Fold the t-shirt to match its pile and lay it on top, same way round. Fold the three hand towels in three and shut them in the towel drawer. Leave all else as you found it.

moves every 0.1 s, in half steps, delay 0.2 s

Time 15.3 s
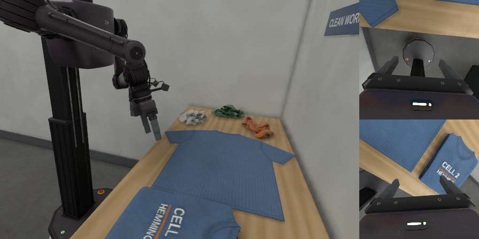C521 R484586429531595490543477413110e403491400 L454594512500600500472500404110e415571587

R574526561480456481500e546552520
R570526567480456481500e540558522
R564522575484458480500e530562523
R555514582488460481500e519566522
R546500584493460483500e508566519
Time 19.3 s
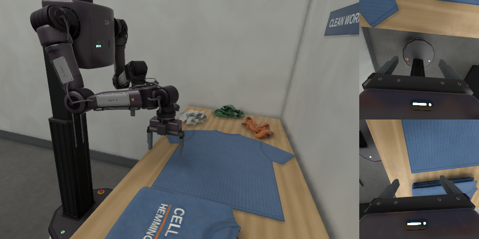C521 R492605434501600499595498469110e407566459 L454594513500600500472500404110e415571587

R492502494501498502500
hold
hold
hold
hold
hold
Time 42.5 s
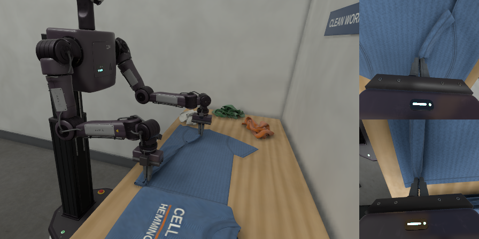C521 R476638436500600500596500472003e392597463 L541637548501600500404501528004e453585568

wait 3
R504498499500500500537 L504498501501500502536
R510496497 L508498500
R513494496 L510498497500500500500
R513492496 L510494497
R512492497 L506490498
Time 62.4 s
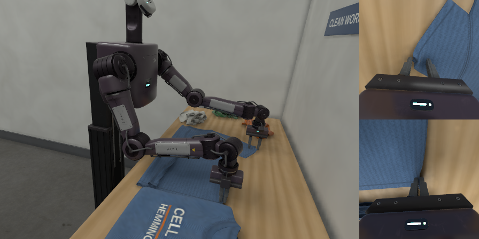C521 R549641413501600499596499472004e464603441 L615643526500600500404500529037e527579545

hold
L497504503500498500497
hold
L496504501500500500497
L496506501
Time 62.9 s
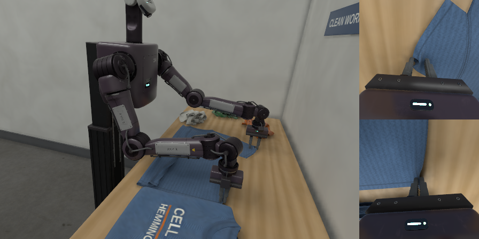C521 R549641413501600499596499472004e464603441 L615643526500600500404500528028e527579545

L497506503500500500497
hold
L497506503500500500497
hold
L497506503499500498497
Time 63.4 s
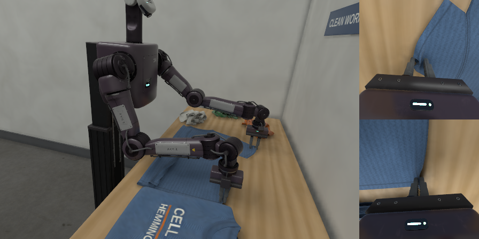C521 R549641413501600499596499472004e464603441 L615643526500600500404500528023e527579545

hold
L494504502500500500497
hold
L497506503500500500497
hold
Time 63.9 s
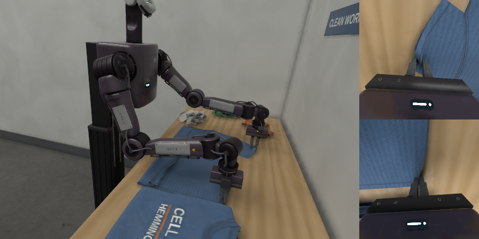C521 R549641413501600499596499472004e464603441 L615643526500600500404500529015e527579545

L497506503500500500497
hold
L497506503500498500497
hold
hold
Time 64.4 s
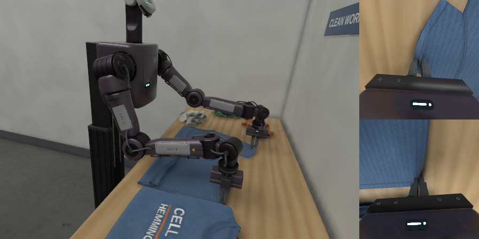C521 R549641413501600499596499472004e464603441 L615643526500600500404500529009e527579545

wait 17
L497504503500500500497
Le500502508
hold
Le500504515
hold
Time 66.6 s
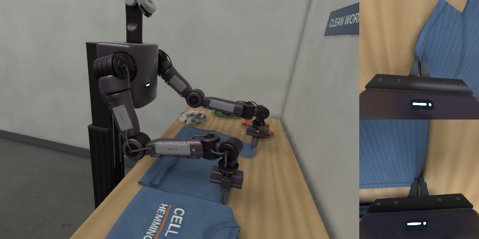C521 R549641413501600499596499472004e464603441 L615643526500600500404500528004e527580545

Le506494515
Le511488517
Le515484514
Le516482512
Le519478513
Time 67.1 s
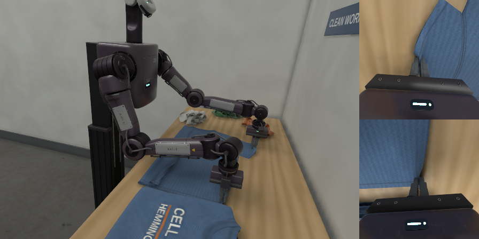C521 R549641413501600499596499472004e464603441 L615643526500600500404500528004e528580549

Le520474513
Le522468512
Le526462511
Le528456508
Le526454505
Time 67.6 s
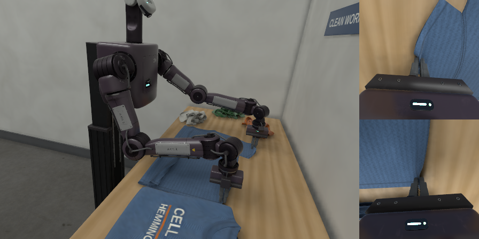C521 R549641413501600499596499472004e464603441 L615643526500600500404500528004e532575552

Le525452501
Le524450495
Le519448488
Le517446480
L495504504499500498500e512452476
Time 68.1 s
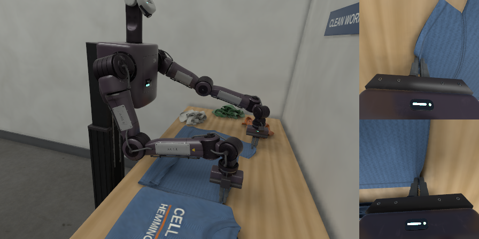C521 R549641413501600499596499472004e464603441 L615643526499600500404499528004e539564553

Le506474486
Re506500513
hold
Re509500516
hold
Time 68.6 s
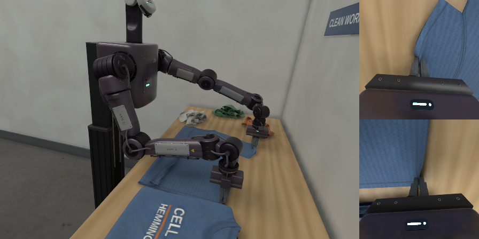C521 R549641413500600499596499472004e464603442 L615643526500600499404500528004e541553550

Re512496513
hold
Re515496510
R498496501 L493492504501500496500
R496490501501500498500 L490478507498500492500
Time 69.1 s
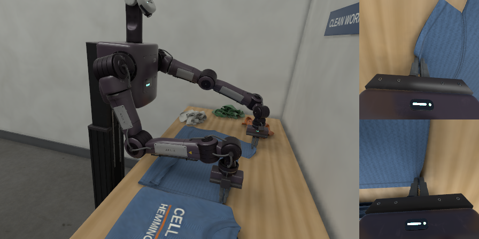C521 R549641413501600499596499472004e465603446 L615643526500600499404500528004e541553550

R496484501498500494500 L482464510497500490500
R493482504498500492500 L470458511498500492500
R491482505498500494500 L470452513495500491500e494520573
R490484503498498494500 L476448509494500487500e503484580
R490484501498498492500 L467458510497500490500e504466578
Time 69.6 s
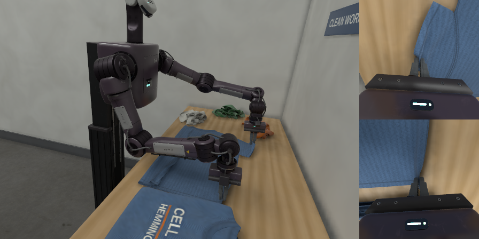C521 R548638414505600499596495471004e465604449 L612636527507600498404507528004e540560560

R490486501498500492500 L460464512498500492500e496478570
R490486501498500492500 L460462512495500491500e488490566
R488486503498500492500 L462462511495500489500e487490560
R487486504498500492500 L462462513497500488500e485490555
R485486505498500492500 L462462513497500488500e482492551
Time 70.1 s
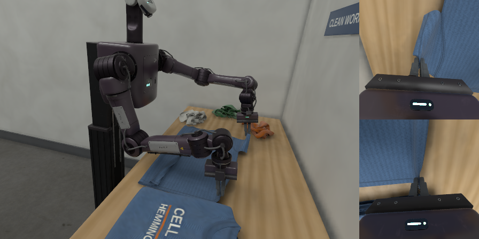C521 R546634414511599497595488472004e461605451 L603625530517598495406518528004e539556583

R485486505497500490500 L460464512496500487500
R485486505497500490500 L458464513495500485500
R483488505499500490500 L458464513495500485500
R481488506499500490500 L456466513496500487500
R478488504497500490500 L454472514496500487500
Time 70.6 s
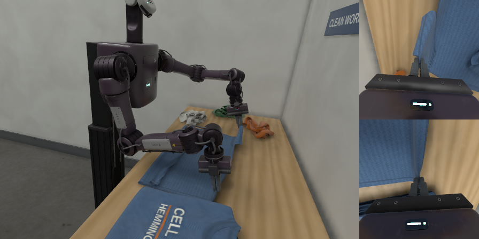C521 R542630415519598494594480473004e456607455 L592615534530595491409532527004e532554599

R478492504497500490500 L454478514496500487500
R479494506497500490500 L454482514496500487500
R481496506497500488500 L452488514497500488500
R483498505497500488500 L450496513496500493500
R480500504497500488500 L448500515498500494500
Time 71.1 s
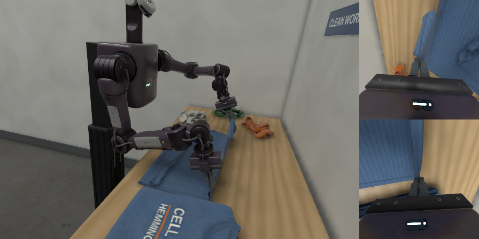C521 R537628417528596492592470473004e448608461 L580608538542590488414544525004e523552612

R480504504497500488500 L446504516499500496500
R480506504497500488500 L446506516499502496500
R481504506497500488500 L446508516
R481504506497500488500 L448510515499500496500
R482506503497500488500 L450512515
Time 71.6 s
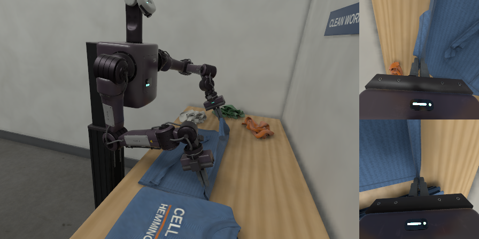C521 R532629419538592489588460474004e438608465 L566609542546588486416548525004e514549622

R484508503497500488500 L452514514499500498500
R486508502497500488500 L455520511
R487508504498500488500 L457528511
R487510504498500488500 L460534512
R486510502497500490500 L460538512
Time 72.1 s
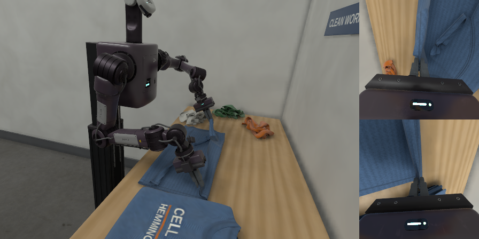C521 R528631420548587486583450476004e426607468 L553614546548587485417550525004e505544628

R486512502497500490500 L462542511
R487514504497500490500 L463542509
R488512502497500490500 L465542508
R488512502497500490500 L467542508
R488512502498500492500 L471542509
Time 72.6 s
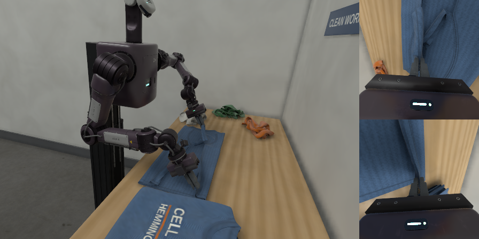C521 R525634421555582484578442477004e415604467 L543626549548587485417550525004e498540632

R490512501498500492500 L473540508
R492512500498500494500 L477536507
R492510500498500494500 L483528505
R494506502 L488520502
L494508500
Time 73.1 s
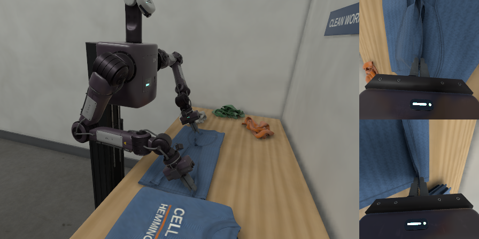C521 R523638422561578482574437478004e406601465 L536637552548587485417550525004e495539633

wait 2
R498500499
hold
R498500499 L499498498
R497500497 L501498496
hold
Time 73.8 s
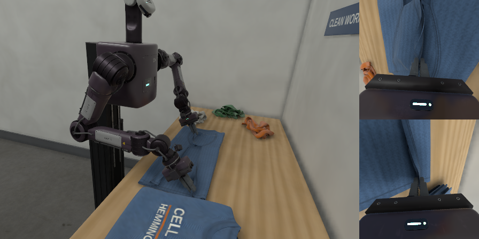C521 R522638422561577482574436478004e405600465 L535639552548587485417550525004e495540633

R499500498
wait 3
R496498499 L496498499
R490498501 L492498500
R484500503 L486496502
R480500504 L484496503
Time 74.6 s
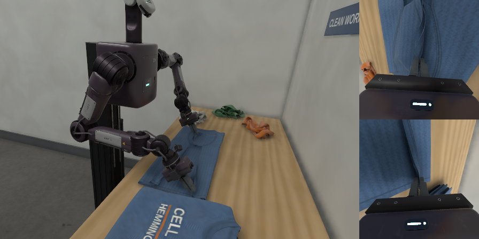C521 R522639422561577482574436478004e405600465 L535639552548587485417550525004e495541633

R478498504499500498500 L484496503502500499500
R479498506 L484496503
R483498505 L487496504
R490500501 L492496502
R496500499 L496498499499498498500
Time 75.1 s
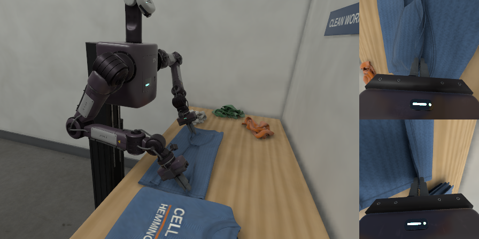C521 R517639423562577482574436478004e400597467 L531638553548587486417550525004e494539633

hold
hold
hold
Re492498481
Re481496449
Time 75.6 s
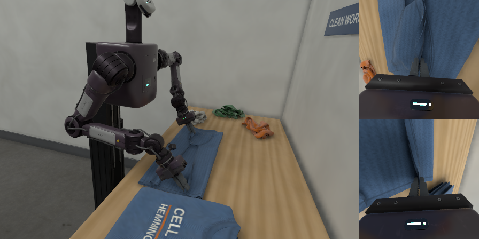C521 R516639424562577482574436478004e399596467 L531638553548586486417550524004e494539634

Re475492428
Re477488421
Re482484418
Re486480417
Re491478419
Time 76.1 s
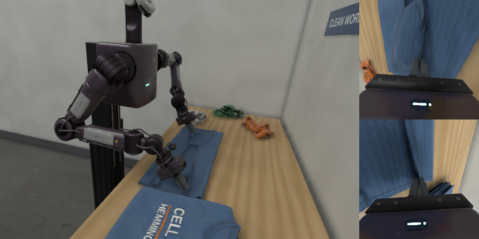C521 R516639424562577482574436478004e394594453 L531638553548586486417550524004e494539634

Re495476420
Re499472419
Re505468419
Re510466422
Re515464425
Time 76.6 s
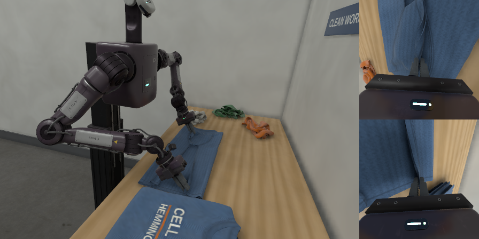C521 R516639424562577482573436478004e392588431 L531638553548586486417550524004e494539634

Re518464428
Re523462431
Re527460436
Re530458439
R496498499500500500526e528460448 L498498501500500500526
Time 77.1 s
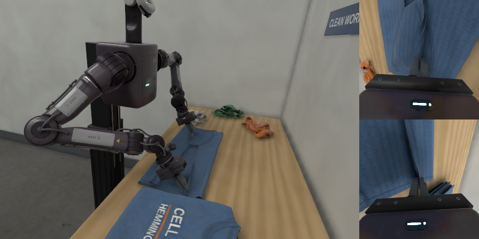C521 R516639424562577482573436478004e397578410 L530638553548586486417550524004e494539634

R488494503e514470469 L494492502500502500500
R485488505 L488486503
R483486505 L483488505
R483486505 L483490505
R488486503501500502500
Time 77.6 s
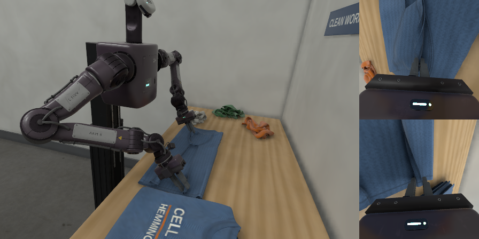C521 R514637424562577482574436478024e401568399 L530637553548587486417550525010e493537634

R492488502501500504500
hold
R496498501501500502500
R498498501
hold
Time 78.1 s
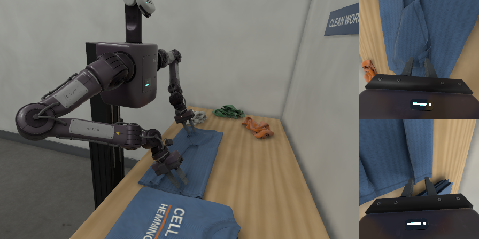C521 R512634425560578482575437478030e400565398 L528636554548587486417550525030e493535634

hold
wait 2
L496500501
R499498502
L498500501
hold
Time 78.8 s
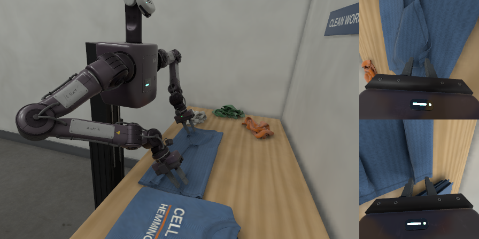C521 R512634425560578483575438478030e400565398 L528636554548586486417550525030e492535634

hold
hold
R498494501e502494499 L498494501e500494500
R498480501e502482499 L498480501e500482500
R498466501e500468500 L498464501e500468500
R498454499e500460500 L498454501e498456501
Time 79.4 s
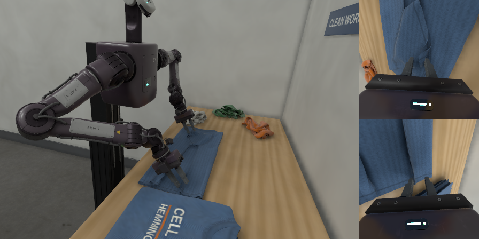C521 R512633425560578483575438478030e401565398 L528635554548587486417550525030e493535634

R498450499e500458500 L496452501e498454501
R498454501e500460500 L498454501e498456501
R498458501e500462500 L498458501e500460500
R498464501e500464500 L498464501e502464499
R498464501e500464500 L498464501e502464499
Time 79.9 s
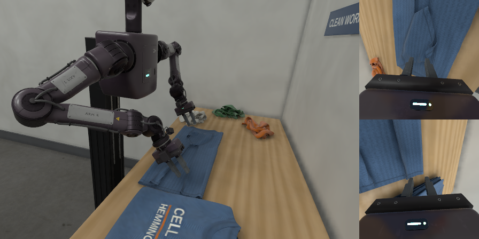C521 R512621425560578483575438478030e400554398 L528622554548586486417550525030e492523634

R498462501e500464500 L498462501e500464500
R498468501e501466502 L498468501e502470499
R496484501e501476502 L498482501e504484499
Re502490501
hold
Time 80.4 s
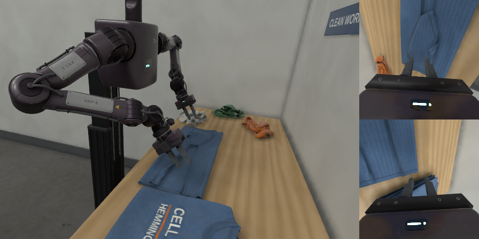C521 R512612425560578483575438478030e400544398 L528613554548586486417550525030e492513634

R500496500
hold
hold
B498499495
B495498482
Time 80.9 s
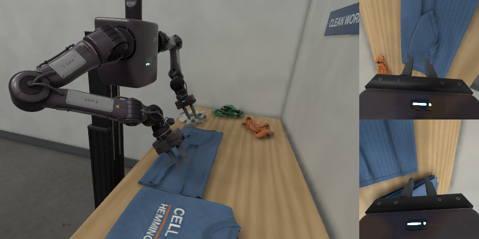C521 R512612425560578483575438478030e401543398 L528613554548587486417550525030e492513634

B490497466
B485496453
B482496442
B480495435
B479495432
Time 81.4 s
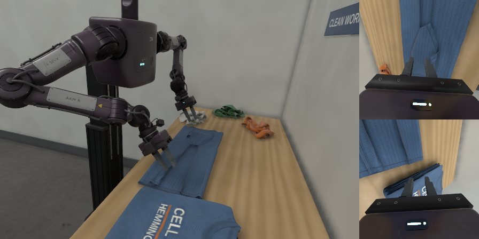C521 R496612417557578476572438469030e386542402 L527613543546587480421550534030e499512629

R500500500 B479495433
B481495438
B484495446
B487497458
B491498472
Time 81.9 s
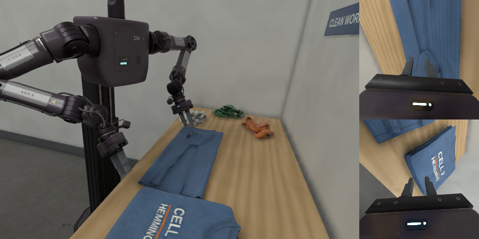C521 R458612407550578462562438452030e348543420 L519613521540586469432550553030e515513611

B496499488
hold
hold
hold
hold
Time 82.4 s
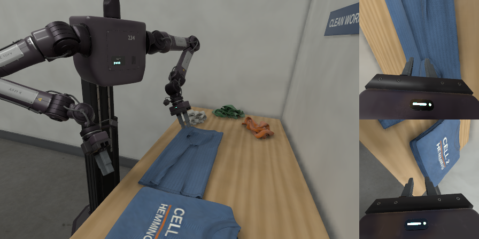C521 R448612406547578459558438448030e336543428 L517613516538586467435550558030e519513603

hold
hold
hold
hold
hold
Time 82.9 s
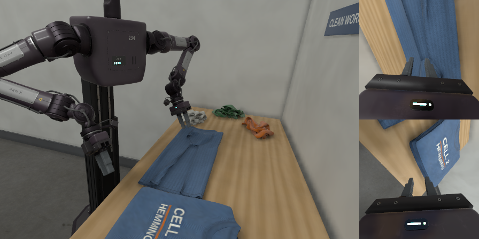C521 R448612406547578459559438448030e336543428 L517613516538586467435550558030e519513603

Re507480472
Re516460446
Re522454440
Re524456446
Re524462455
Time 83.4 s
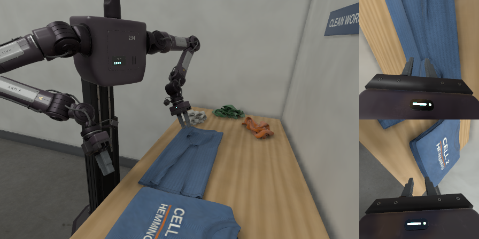C521 R448612406547578459559438448030e337538422 L517613516538586467435550558030e519513603

Re522468464
Re520474471
Re517478477
Re514484482
Re512488487
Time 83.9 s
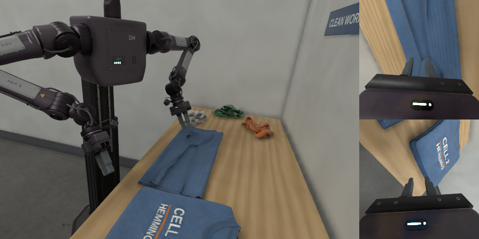C521 R448612406547578459558438448030e344528411 L517613516538587467435550558030e519512603

Re512488487
hold
Re508490491
hold
Re507494493
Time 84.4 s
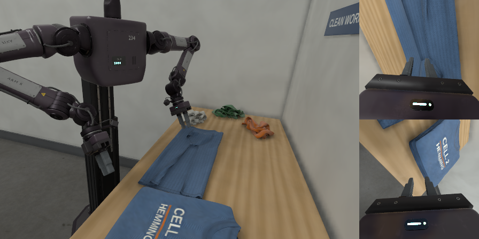C521 R448612406547578459559438448030e347524407 L517613516538587467435550558030e519513604

hold
Re507494493
hold
Re507494493
hold
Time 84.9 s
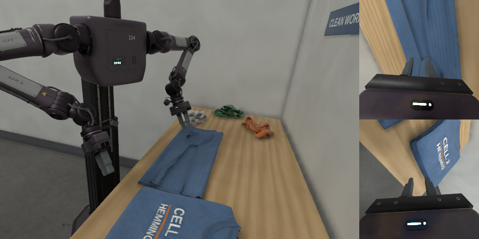C521 R448612406547578459558438448030e348522405 L517613516538587467435550558030e519513603

hold
Re507494493
hold
hold
Re507496493
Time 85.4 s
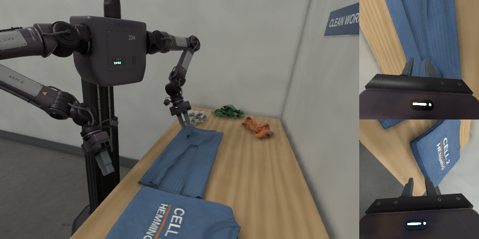C521 R448612406547578459558438448030e350521404 L517613516538586467435550558030e519512603

hold
Re507494493
R500500506501500501514 L501500499499498501514
R507500507506504500500 L509500489498490504500
R509502510510506502500 L517500477498482507500
